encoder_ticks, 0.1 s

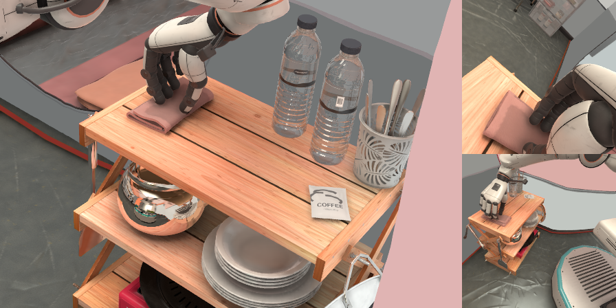R joints -42 77 38 -113 -84 89, 506 591 528, 2 9 -100, -75 66 5, 29, tips 21 41 176, 30 91 178, 6 91 178, -18 93 173, -39 96 155. Torso joints 295. Camera 361 -549 1273, 18 78 -60, 98 -15 10
1574,2924,2484,763,1088,3063,29,21,41,176,30,91,178,6,91,178,-18,93,173,-39,96,155,295

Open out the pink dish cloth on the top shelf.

1571,2869,2594,754,1149,3020,30,23,40,176,30,92,179,6,92,178,-18,92,173,-39,96,155,294
